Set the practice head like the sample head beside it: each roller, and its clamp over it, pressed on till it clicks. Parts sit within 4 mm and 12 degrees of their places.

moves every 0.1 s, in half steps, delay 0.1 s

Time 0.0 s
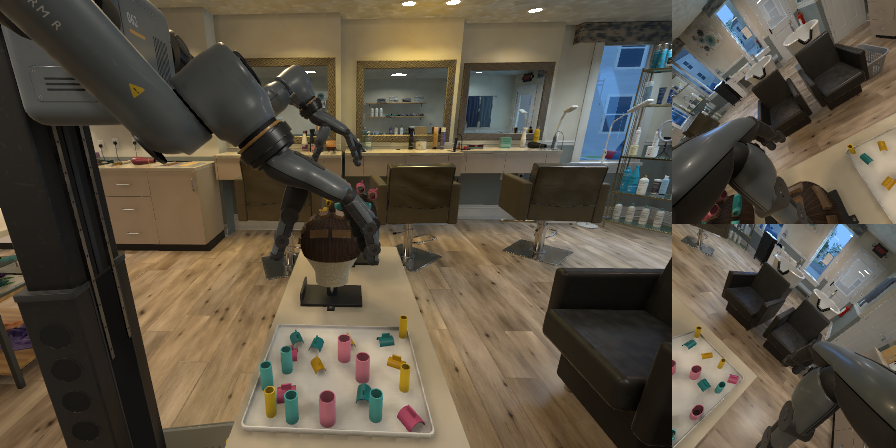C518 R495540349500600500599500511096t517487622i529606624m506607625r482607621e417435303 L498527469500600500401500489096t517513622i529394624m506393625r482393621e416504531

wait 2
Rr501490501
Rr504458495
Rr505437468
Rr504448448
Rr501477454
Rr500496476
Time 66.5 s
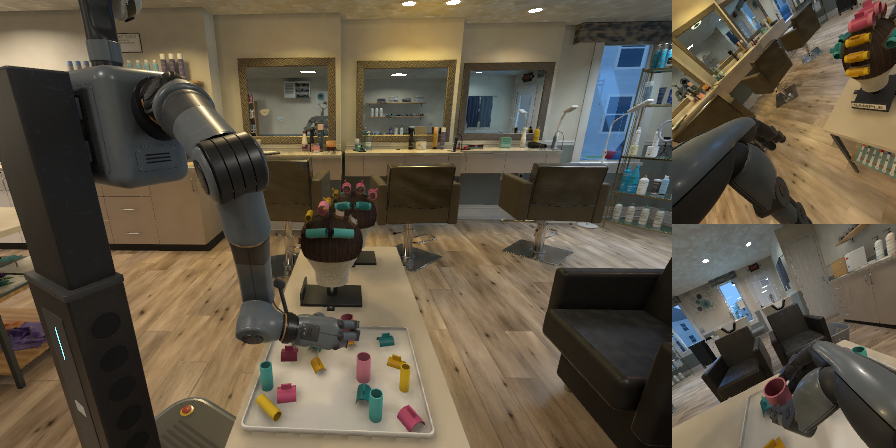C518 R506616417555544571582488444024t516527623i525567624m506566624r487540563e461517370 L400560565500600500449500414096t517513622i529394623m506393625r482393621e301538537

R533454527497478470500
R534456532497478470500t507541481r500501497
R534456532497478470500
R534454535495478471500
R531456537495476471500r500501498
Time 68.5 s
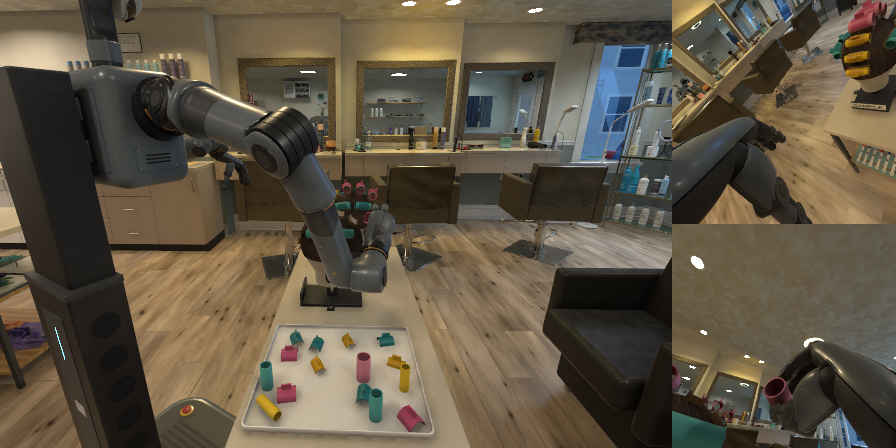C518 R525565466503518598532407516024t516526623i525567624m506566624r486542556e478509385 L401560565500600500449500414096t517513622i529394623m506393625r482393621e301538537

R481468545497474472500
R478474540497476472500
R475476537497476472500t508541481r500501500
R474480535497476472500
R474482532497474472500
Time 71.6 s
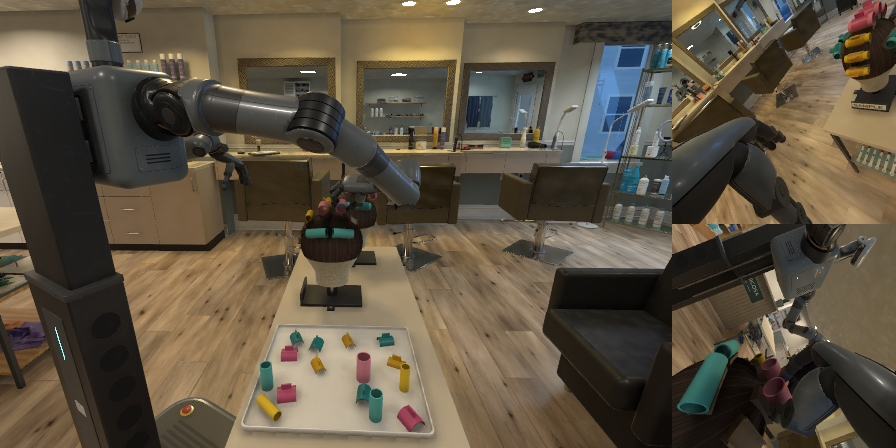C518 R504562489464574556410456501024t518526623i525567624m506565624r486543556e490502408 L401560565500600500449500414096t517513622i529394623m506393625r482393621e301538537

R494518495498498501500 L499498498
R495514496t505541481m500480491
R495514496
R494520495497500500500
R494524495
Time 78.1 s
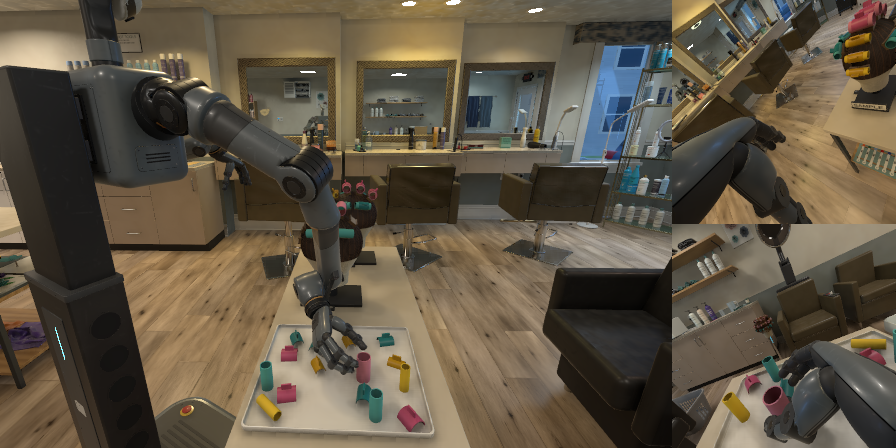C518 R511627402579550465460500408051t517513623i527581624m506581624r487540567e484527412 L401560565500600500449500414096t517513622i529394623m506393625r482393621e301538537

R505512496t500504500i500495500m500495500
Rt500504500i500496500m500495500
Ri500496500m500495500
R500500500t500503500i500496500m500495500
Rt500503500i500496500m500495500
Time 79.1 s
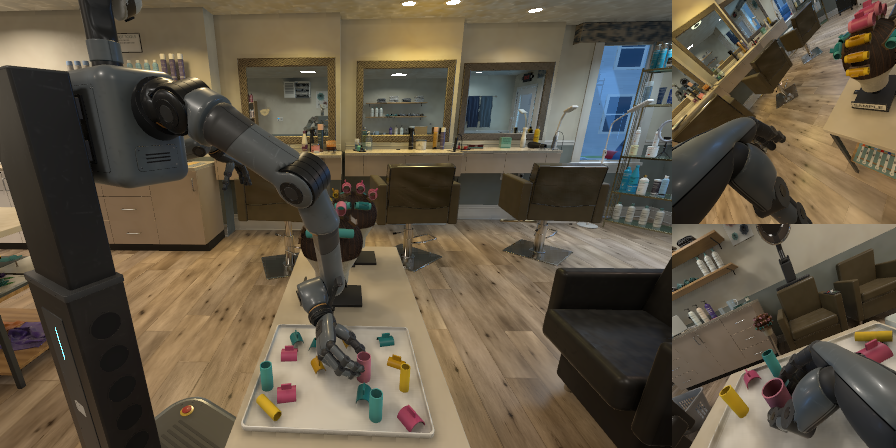C518 R512631401579550466460500408028t517523624i525568624m506566625r487540567e482529413 L400560565500600500449500414096t517513622i529394623m506393625r482393621e301538537

R500458500498500501500t501517496i500494498m500493497r500500499
R506450498492496509500t503534489i499486496m500485494r500500497
R515450496486492518500t505543481i498479493m500480490
R524456495482490526500t505540482m500479490r500500497
R534462495479488529500t506541481i498477491m500477489r500500497
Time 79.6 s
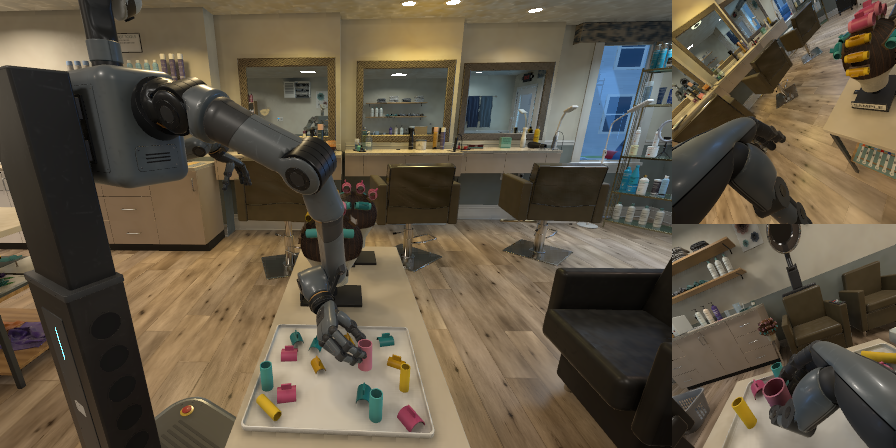C518 R514621401577554465464492407024t516526623i525567624m506565624r487540564e486520410 L400560565500600500449500414096t517513622i529394623m506393625r482393621e301538537

R539466495479488529500r500500497
R543466497480488530500r500500497
R544464499482488529500
R546464505482488529500t507541481i498477492r500501497
R548464511483486531500
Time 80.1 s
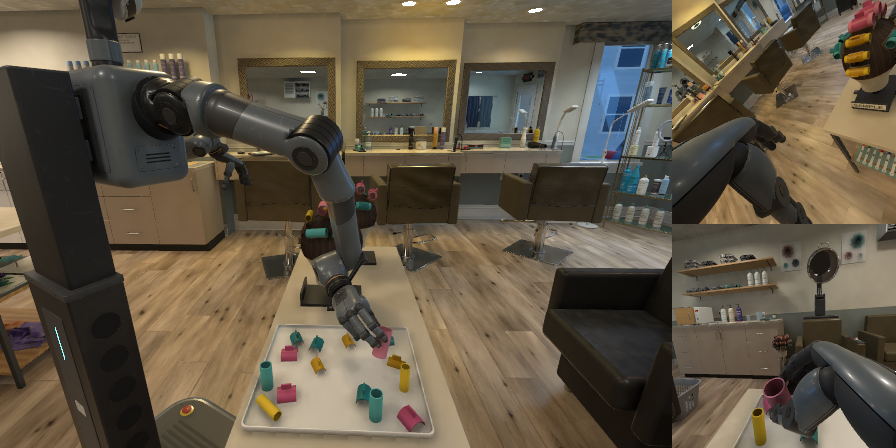C518 R524611400564567462481466408024t516526623i525567624m506565625r487540560e489511409 L401560565500600500449500414096t517513622i529394623m506393625r482393621e301538537

R549462518484486532500
R547460529486486531500r500501499
R545460539486486531500
R538460549487484533500
R532460559490484533500m500478489r500501499
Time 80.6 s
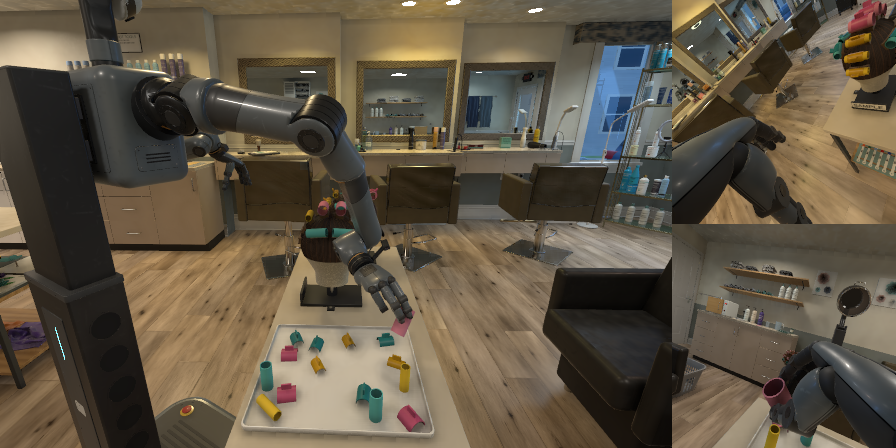C518 R538599407545579458508450414023t516526623i525567624m506565625r487542557e492500411 L401560565500600500449500414096t517513622i529394623m506393625r482393621e301538537

R524462567493484533500
R516464573495484534500
R509466578497482532500
R504468580497482532500
R498470580498482534500
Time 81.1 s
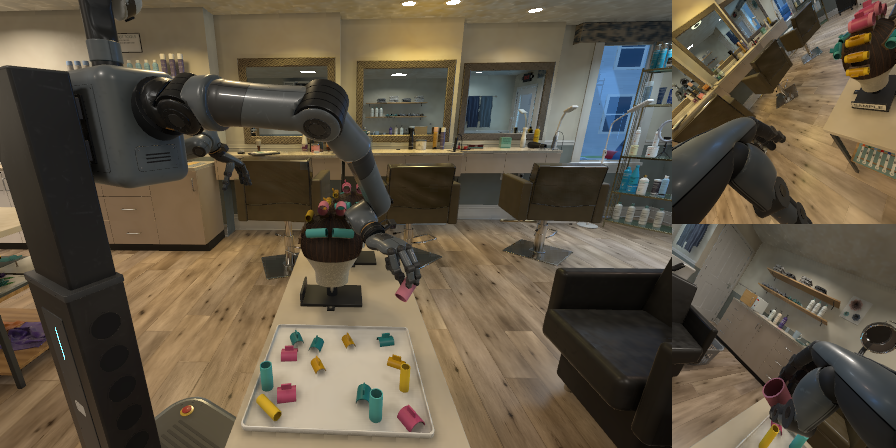C518 R542590425527587459535451420023t516526623i525567624m506565625r486543556e493496414 L401560565500600500449500414096t517513622i529394623m506393625r482393621e301538537

R494470580500482533500
R491472580501480532500
R490474576501480532500
R487474573503480533500
R486476571501480532500
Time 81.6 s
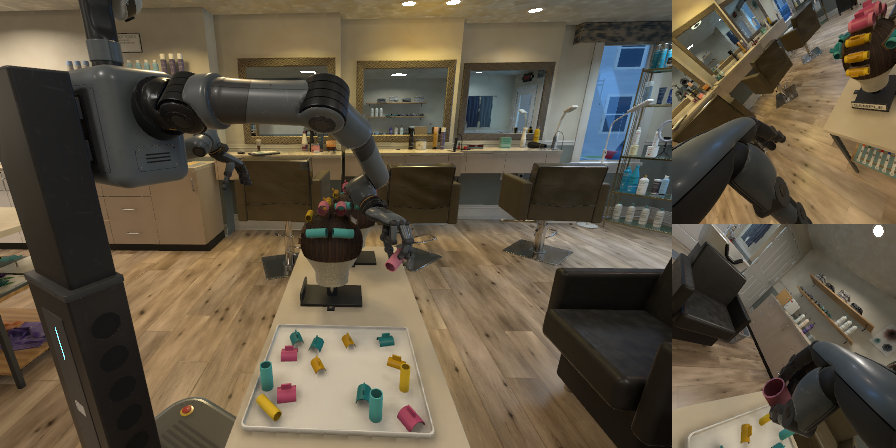C518 R539582449504592462565468431023t516526623i525567624m506565625r486543556e494492420 L400560565500600500449500414096t517513622i529394623m506393625r482393621e301538537

R485476569501480532500
R484478565503480530500
R485478559503478530500
R485478557501476532500
R484480552500476530500
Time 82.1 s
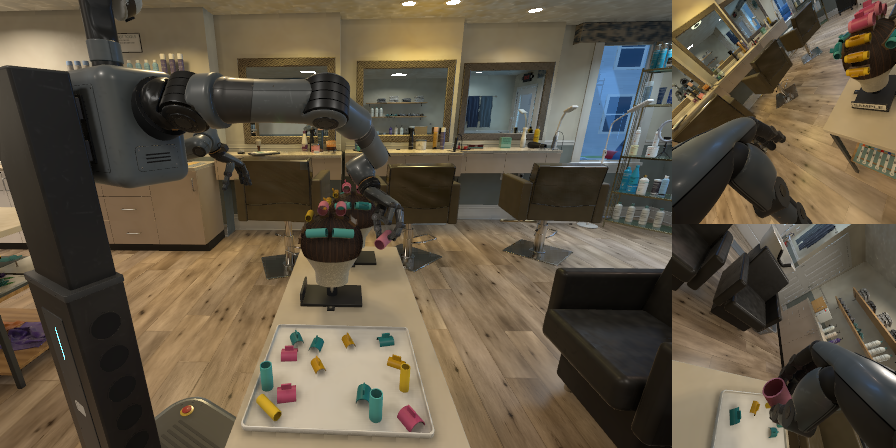C518 R533575468484591461584492446023t516526623i525567624m506565625r486543556e495491426 L401560565500600500449500414096t517513622i529394623m506393625r482393621e301538537

R485482549502476529500
R483482551502476529500
R485482549499476528500t508541480
R486482544499476528500
R486482541499476528500
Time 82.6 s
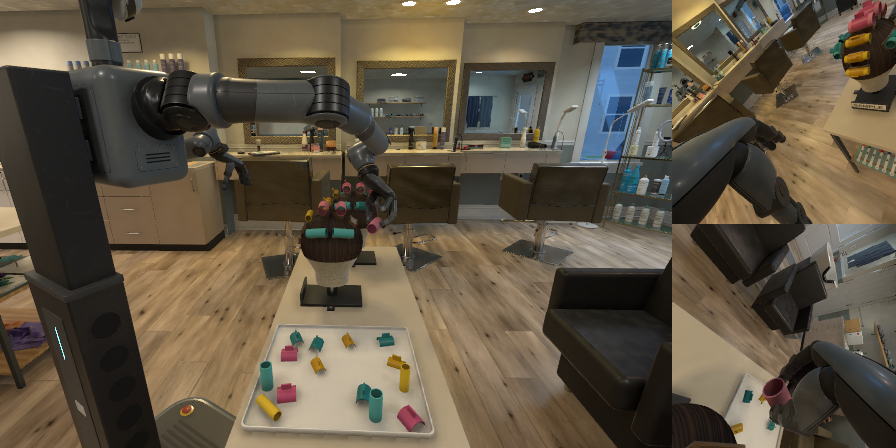C518 R528570481469584455593517467023t517526623i525567625m506565624r486543556e495492432 L400560565500600500449500414096t517513622i529394623m506393625r482393621e301538537

R485484539501474527500
R485484537501474527500
R484486535499474528500
R481488535499474526500
R473498528501482517500
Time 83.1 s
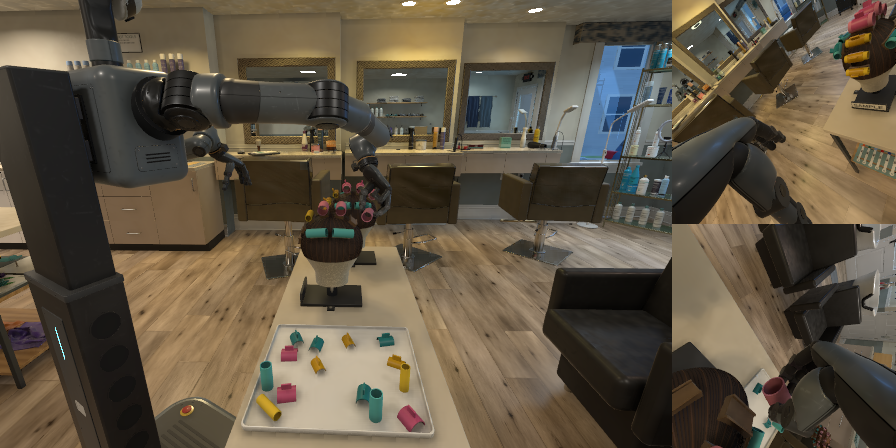C518 R524565491460574446590542490023t518526623i525568625m506565624r486543556e494493439 L401560565500600500449500414096t517513622i529394623m506393625r482393621e301538537

R469510519499490508500
R479508509498496504500t505540481i498476491
hold
R500500500
hold
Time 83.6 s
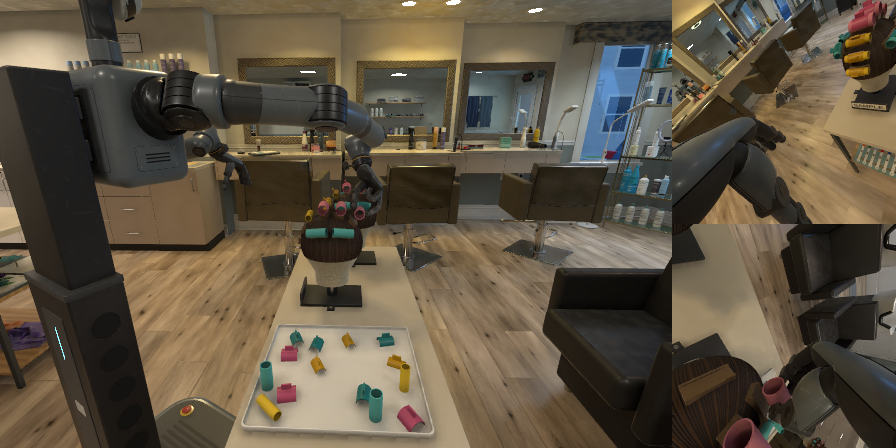C518 R519566495459571442588548496023t518526623i525568625m506565624r486543556e494494441 L400560565500600500449500414096t517513622i529394623m506393625r482393621e301538537

R500502500503500500500
R496504501511498504500
R492506499516496505500
R490508497512498503500
R492510499
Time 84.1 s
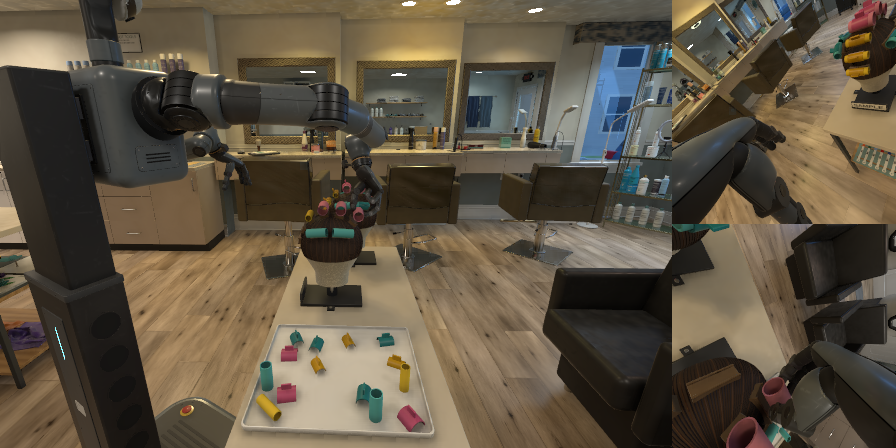C518 R518567495458574447587550502023t518526623i525568625m506565624r486543556e495493438 L401560565500600500449500414096t517513622i529394623m506393625r482393621e301538537

R490512500501500502500
R487512503500498503500
R488510501
R488510501
R486514501498498501500
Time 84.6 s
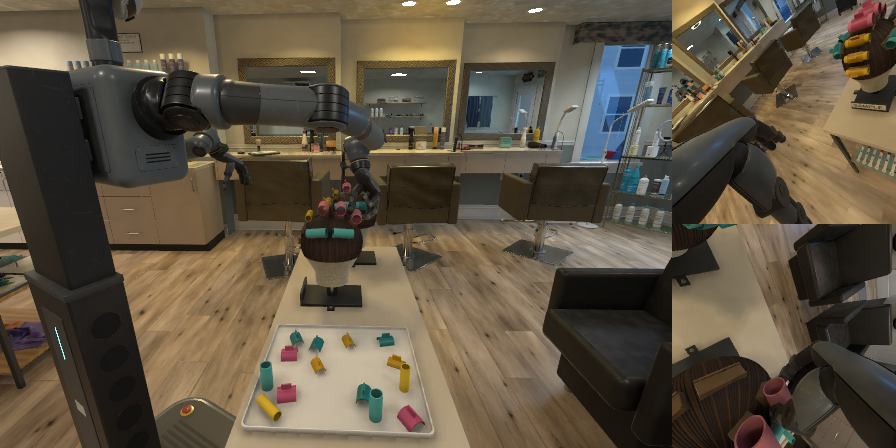C518 R516569495458574448586551502023t517526623i525568625m506565624r486543556e495494437 L401560565500600500449500414096t517513622i529394623m506393625r482393621e301538537

R481518502
R480518500t506541481i498478492m500478490
hold
R489510498
R494504499501500502500 L497500502
R500500500
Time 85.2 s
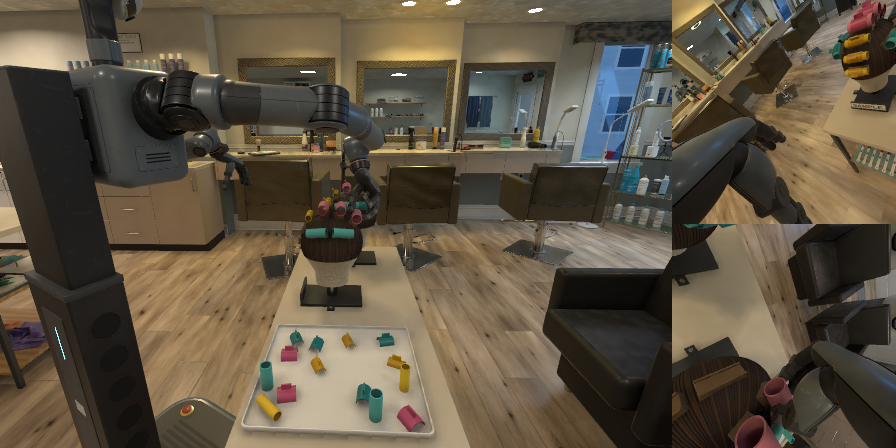C518 R516569495458574447586551502023t516527623i525568625m506565624r486543556e495494437 L401560565500600500449500414096t517513622i529394623m506393625r482393621e301538537

R503496498
hold
hold
L502500499
R503496500
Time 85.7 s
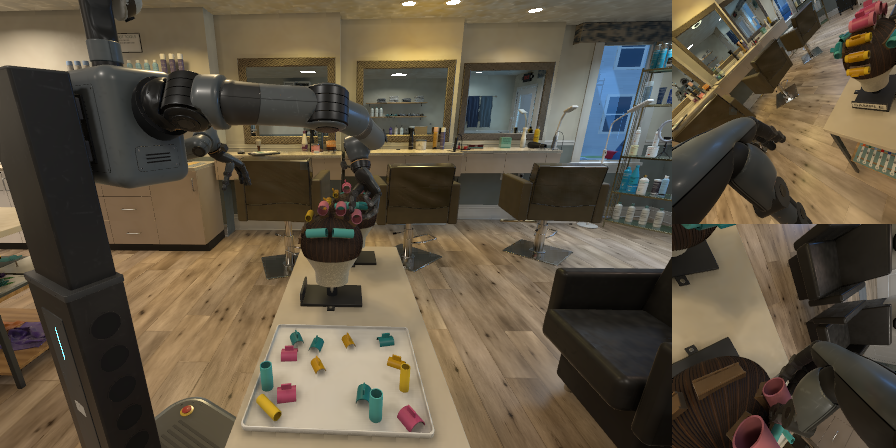C518 R516569495458574447586551502023t517527623i525568625m506565625r486543556e495494437 L400560565500600500449500414096t517513622i529394623m506393625r482393621e301538537

R502498499t503532488i499483495m500483493
Rt501512497i500494499m500494498 L500500500
R500500500t500499500i500501500m500501500
Rt500499500i500501500m500501500
R502496499t500499500i500502500m500502500
R514482499t500499500i500502500m500502500
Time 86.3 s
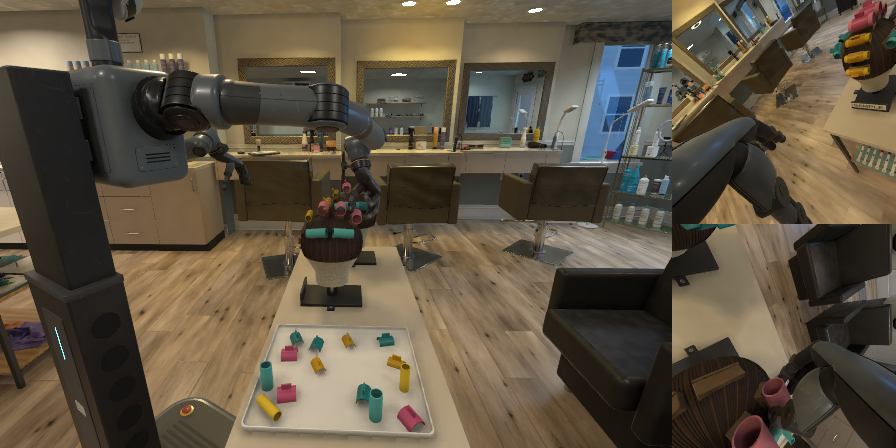C518 R517569495458574448586551502028t517524623i526570625m506567625r486543556e495494437 L401560565500600500449500414096t517513622i529394623m506393625r482393621e301538537

R529468498500502497500t500495500i501505500m500506500r500499502
R538462494502510489500t500490500i501510500m500511500r500499505
R539468485501518482500m500510499r500498506
R537480479503524478500i500504499r500498506
R535490476503528478500r500499505
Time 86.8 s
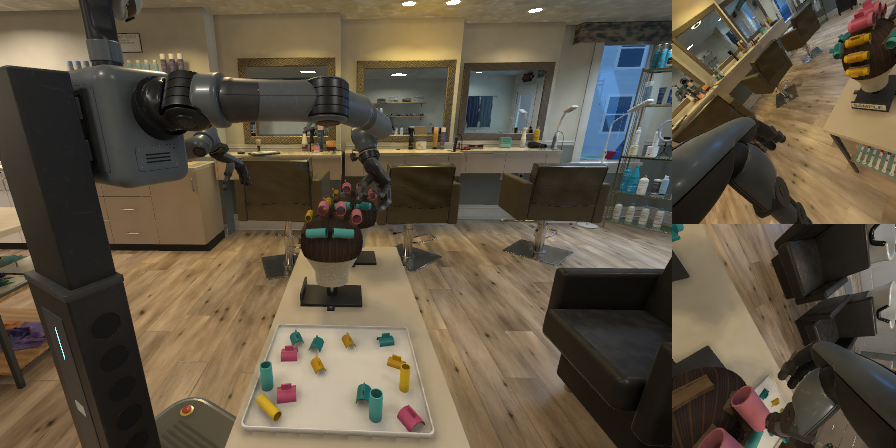C518 R526561493460579453590542494047t517515623i526579625m506578625r487541562e495490435 L401560565500600500449500414096t517513622i529394623m506393625r482393621e301538537

R531500471502530476500m500501500r500500504
R530506470500530477500 L498500501
R527512469500528477500
R525514466500530477500
R524518462502530476500
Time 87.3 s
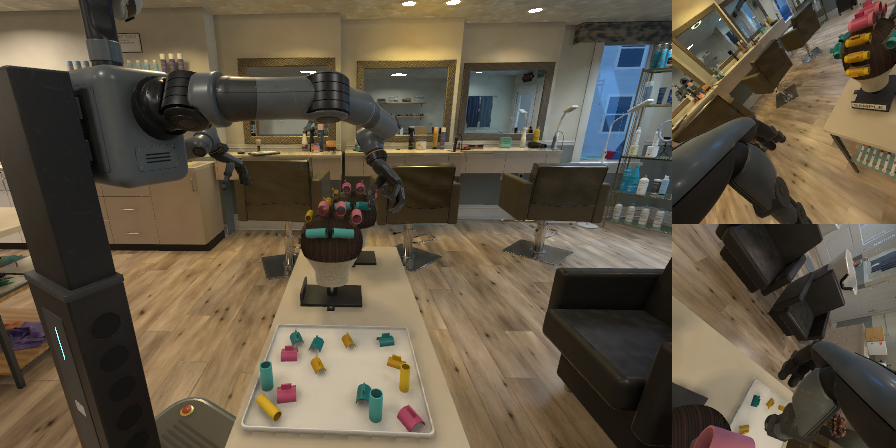C518 R535563484468588466592520466049t517514623i526579624m506579624r487540566e495489430 L400560565500600500449500414096t517513622i529394623m506393625r482393621e301538537

R524520462502528476500
R522522460502528476500
R521524459503528478500
R522526456502526476500
R520528450502526476500
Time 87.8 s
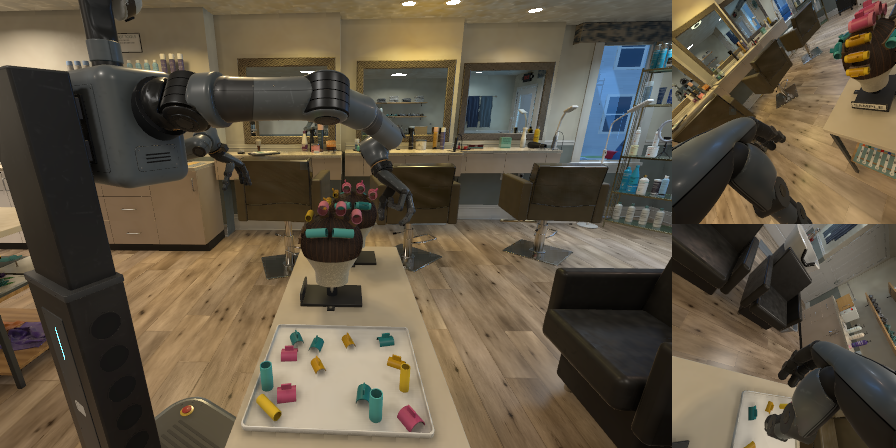C518 R542570473481595475581501442049t517514623i526579624m506579624r487540566e495490425 L400560565500600500449500414096t517513622i529394623m506393625r482393621e301538537

R517530449503526475500
R516534445502526473500
R515534443502526473500
R512536443505526474500
R508536441504524472500
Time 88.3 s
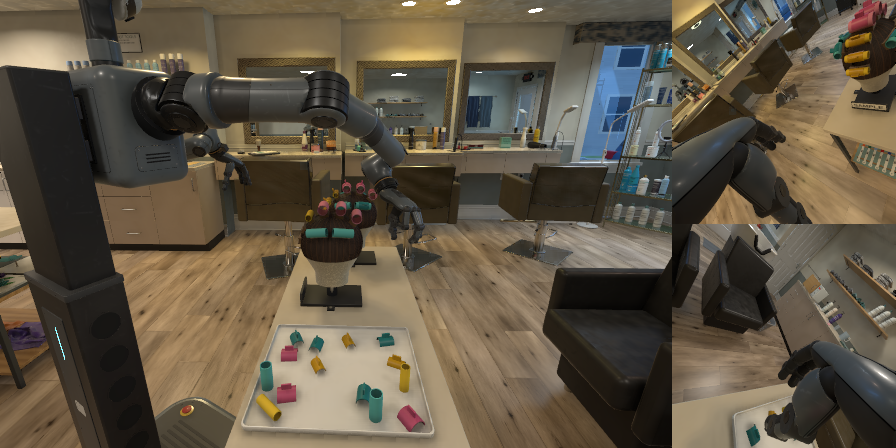C518 R547578460497598481565487425049t517514623i526579624m506579624r487540566e494491421 L400560565500600500449500414096t517513622i529394623m506393625r482393621e301538537

R507536437503524470500
R504536436504524472500
R501536439504522472500
R498536438503522470500
R497536437503522470500
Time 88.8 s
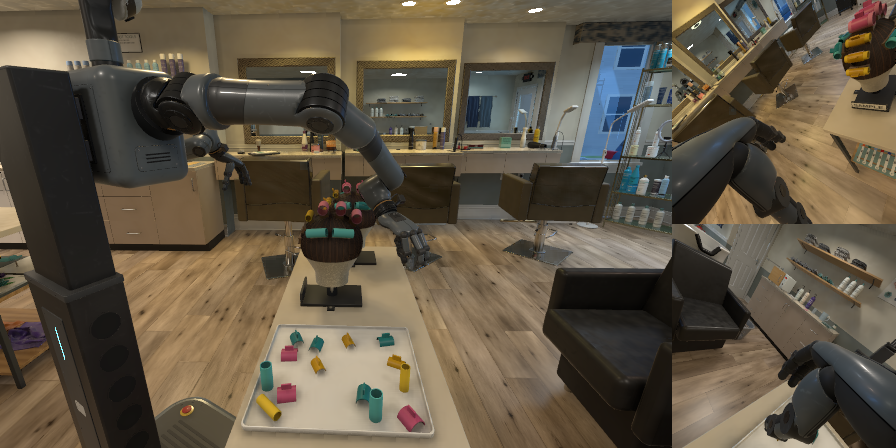C518 R549588443520596483541476412049t517514623i526579624m506579624r487540566e493493415 L400560565500600500449500414096t517513622i529394623m506393625r482393621e301538537

R492534440503520470500
R487532440503520470500
R485532441504520469500
R481532442504520469500
R479532446504522469500
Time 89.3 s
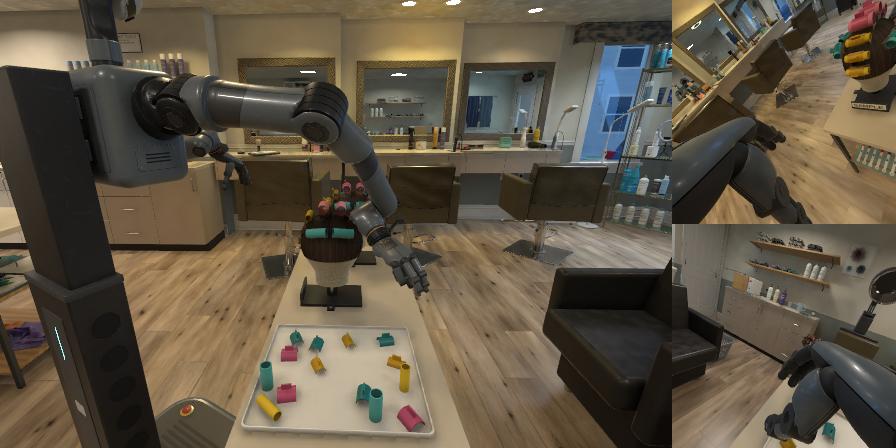C518 R547598424545587479512471405049t517514623i526579624m506579624r487540566e492498412 L400560565500600500449500414096t517513622i529394623m506393625r482393621e301538537

R476530445504522469500
R473530448504520469500
R470530450507520470500
R466530453507520470500
R465530454507518470500
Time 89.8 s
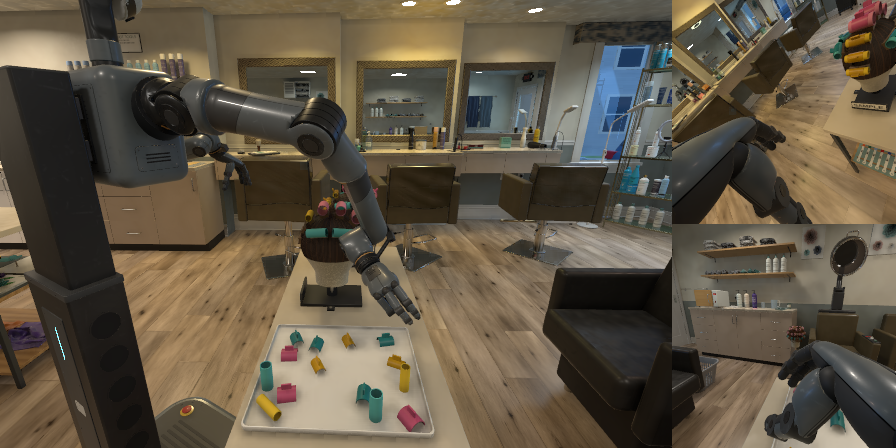C518 R541606411563573474487476404049t517514623i526579624m506579624r487540566e491504410 L400560565500600500449500414096t517513622i529394623m506393625r482393621e301538537

R462530456510518470500
R460532460513520470500
R459536463513518470500
R462542466511516472500
R475544474509514478500
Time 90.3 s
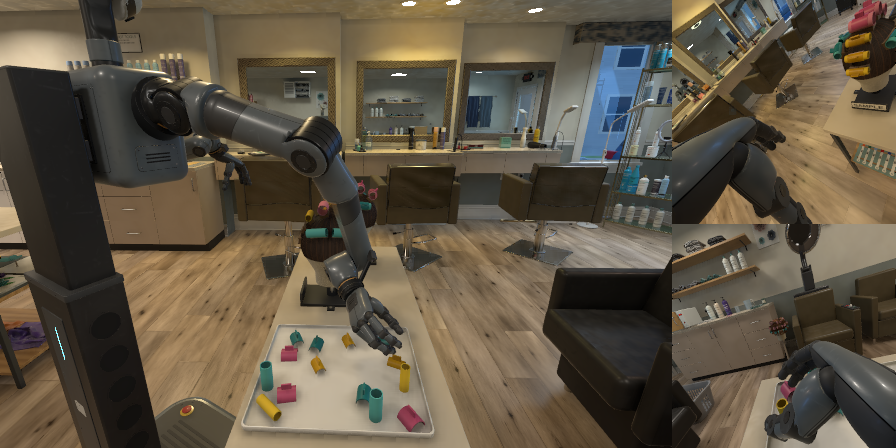C518 R531615399576556468466493406049t517514623i526579624m506579624r487540566e489512409 L400560565500600500449500414096t517513622i529394623m506393625r482393621e301538537

R490540480506508485500
R497524490502504493500
hold
R500500500500500500500
hold
R502502499t500503500i500498500m500497500
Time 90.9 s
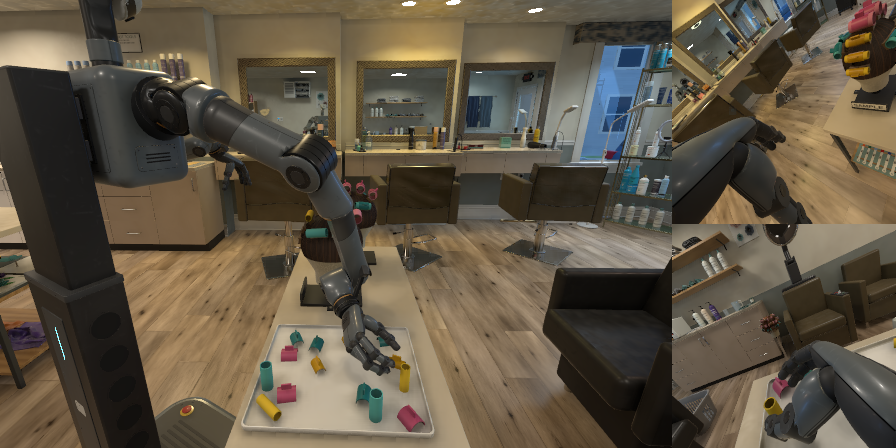C518 R528621396580550466460500408049t517514623i526579624m506579624r487540566e486520410 L400560565500600500449500414096t517513622i529394623m506393625r482393621e301538537

R515518493t500505500i500495500m500495500
R527534487t500505500
R526538488t500504500i500496500m500495500
R521534491t500504500i500496500m500495500
R512522496i500496500m500495500
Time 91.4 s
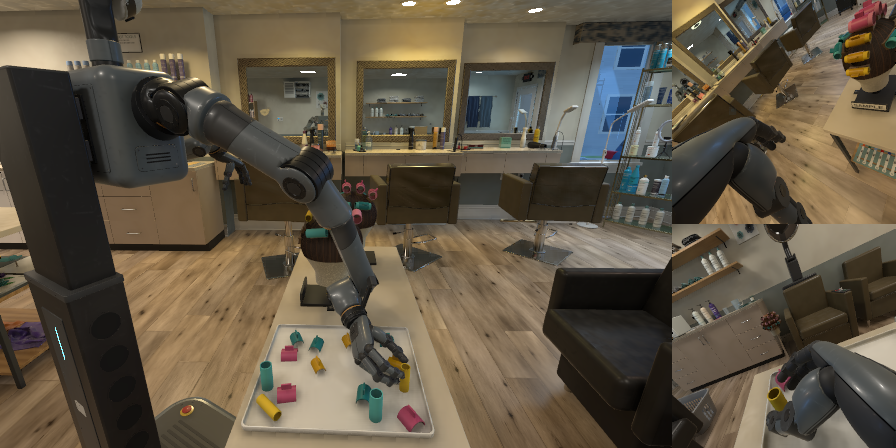C518 R534628393580550465460500408038t517519623i526574624m506573624r487540566e484526413 L401560565500600500449500414096t517513622i529394623m506393625r482393621e301538537

R503512498t500504500i500497500m500495500
Ri500496500m500495500
Rt500504500m500495500
Rt500504500i500497500m500495500
R502500499t500504500i500497500m500495500
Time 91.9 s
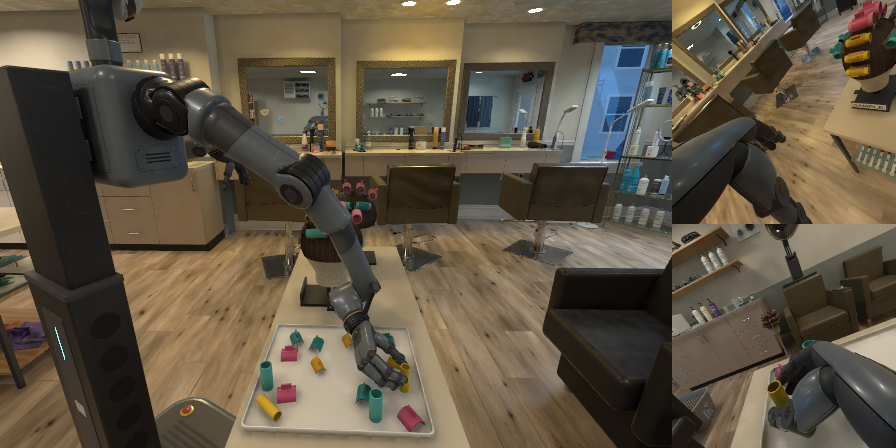C518 R535631393580550466460500408025t517525623i525568624m506565624r487540566e482530414 L400560565500600500449500414096t517513622i529394623m506393625r482393621e301538537

Rt500504500i500497500m500495500
Rt500504500i500497500m500495500
Rt500504500i500497500m500495500
R500496500t500499500i500497501m500501500
R500478500i500497500m500501499
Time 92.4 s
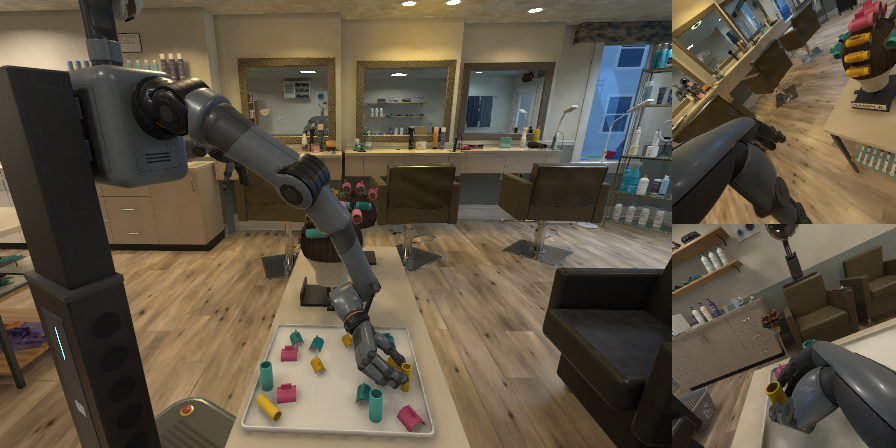C518 R535631393580550466460500408018t517528624i525564625m506560625r487540566e482530414 L400560565500600500449500414096t517513622i529394623m506393625r482393621e301538537

R498456501501500502500i500495500
R487442503509502508500i499494500
R471438505519504515500t500503500i500499500
R453438511526506521500t501516496i500495498m500494498r500500499
R437442520528506524500t503529490i499490495m500488495r500500497
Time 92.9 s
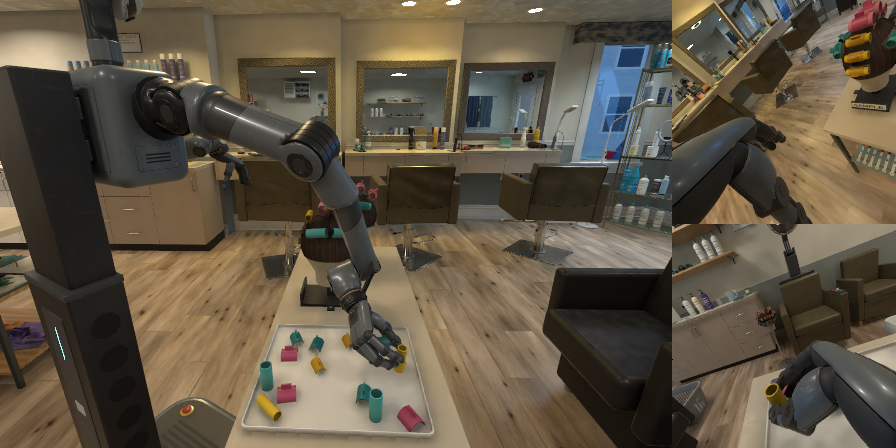C518 R528616394573562471458507410016t516528624i525561625m506560624r487540566e488508404 L401560565500600500449500414096t517513622i529394623m506393625r482393621e301538537

R430442531530508523500t505534486i499483493m500485493
R430440541530510520500t505531487r500500497
R432440549529510518500t505531487i498481492m500484492r500500497
R434438558529510518500
R437440563528510514500r500500497
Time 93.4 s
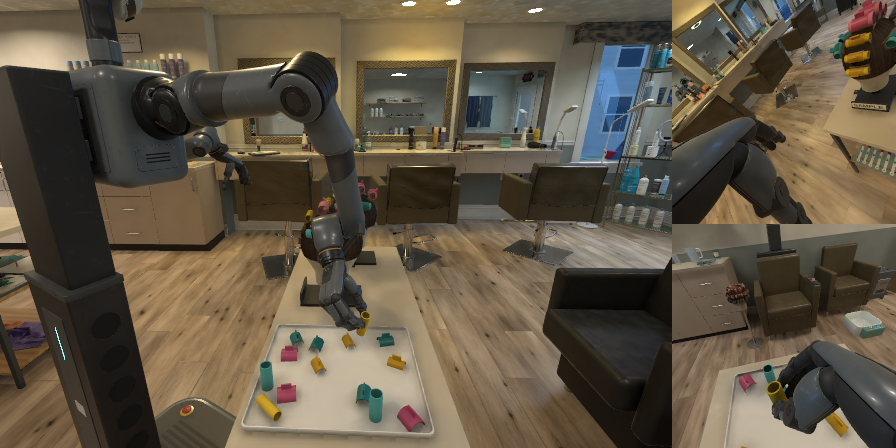C518 R509600406558580486448522417012t515532623i525561625m506559624r487541562e486482396 L400560565500600500449500414096t517513622i529394623m506393625r482393621e301538537

R443440567528512511500
R447440573528512511500t506530487r500501497
R451440575527510509500
R455440580528510507500
R459440582529510505500t507530487r500501498
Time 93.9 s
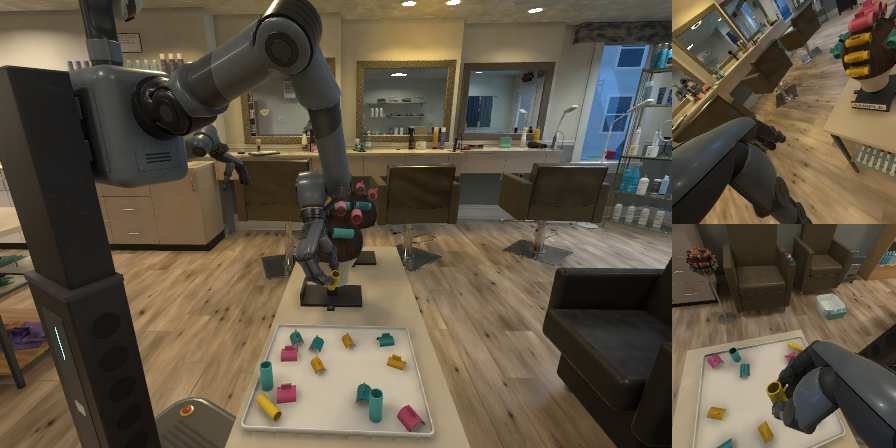C518 R495585424550586500439536429012t515532623i525561625m506559624r487541558e481468395 L400560565500600500449500414096t517513622i529394623m506393625r482393621e301538537

R463442584531510504500
R464444585530510503500e476470488
R467446585530510503500e477480487
R470450586531508501500
R471452587533508500500
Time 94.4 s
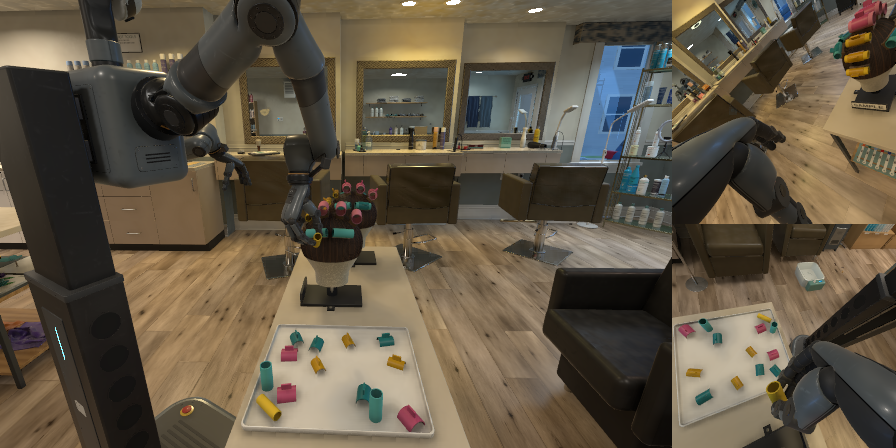C518 R484568450549585522432552449012t516531623i525561625m506559624r486542556e473457392 L400560565500600500449500414096t517513622i529394623m506393625r482393621e301538537

R472452592533508500500
R470458593534508502500
R472462595536508500500
R470472596534508499500
R467484595536508498500
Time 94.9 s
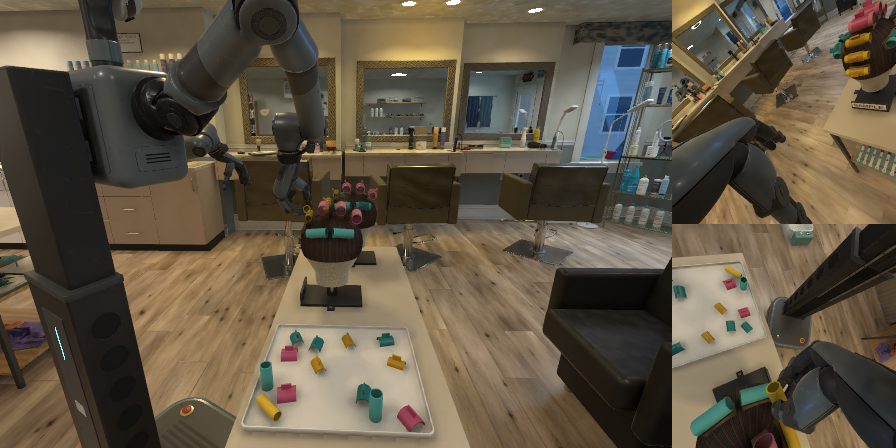C518 R476557473551576541429564471012t516531623i525561625m506559624r486542556e473457392 L400560565500600500449500414096t517513622i529394623m506393625r482393621e301538537

R461512588535508496500
R457540573533508497500
R463568541533506497500
R472584506529506498500
R489574488519504498500
